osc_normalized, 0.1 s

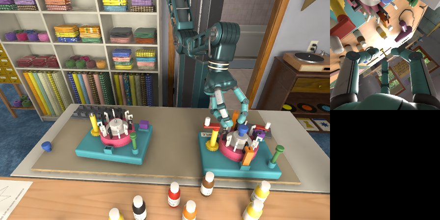R 208 577 227, 12 73 -67, -10 68 72, 33, tips 0 -25 152, 22 12 152, -21 12 152. Base. Camera 570 830 559, -39 -70 -59, -87 49 0

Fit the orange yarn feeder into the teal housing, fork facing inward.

[-0.141, -0.004, -0.013, -0.027, -0.082, 0.237, 0.55, 0.000, 0.000, 0.000, 0.000, 0.000, 0.000, 0.000, 0.000, 0.000, 0.000, 0.000, 0.000]
